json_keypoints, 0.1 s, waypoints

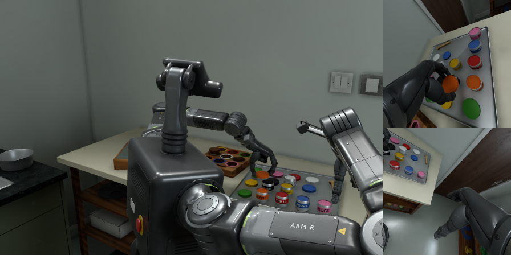R 416 -187 231, 0 0 -100, 94 34 0, 96, tips 15 -12 123, 21 106 124, 4 106 125, -13 107 122, -28 104 102. L 456 258 89, 1 0 -100, -97 24 0, 46, tips 15 -17 125, 24 -78 126, 6 -77 125, -10 -43 56, -22 -42 51. Base. Camera -221 -781 646, 34 89 -29, 93 -36 -1
{"right": {"points": [415.7, -186.7, 351.1, 361.3, -206.4, 231.0, 470.3, -166.7, 231.2], "thumb": [14.9, -12.1, 123.1], "index": [21.1, 105.7, 124.2], "middle": [3.9, 106.3, 125.3], "ring": [-12.5, 106.7, 121.6], "little": [-28.1, 104.4, 102.2]}, "left": {"points": [455.3, 257.9, 208.7, 423.9, 266.4, 88.6, 488.0, 250.3, 88.9], "thumb": [14.8, -16.5, 124.5], "index": [24.3, -77.8, 125.6], "middle": [5.9, -77.4, 125.2], "ring": [-9.9, -42.7, 55.9], "little": [-21.8, -41.7, 50.8]}, "base": [0.0, 0.0, 0.000]}

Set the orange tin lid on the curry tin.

{"right": {"points": [415.1, -186.2, 351.0, 361.3, -205.1, 230.5, 470.8, -166.9, 231.4]}, "left": {"points": [430.8, 213.9, 205.7, 406.3, 221.6, 85.6, 456.1, 206.7, 85.7], "thumb": [15.9, -27.3, 122.9], "index": [23.0, -71.6, 124.3], "middle": [6.0, -71.6, 124.1], "ring": [-10.0, -42.9, 55.8], "little": [-21.5, -41.7, 50.7]}, "base": [-0.5, -0.1, 0.000]}
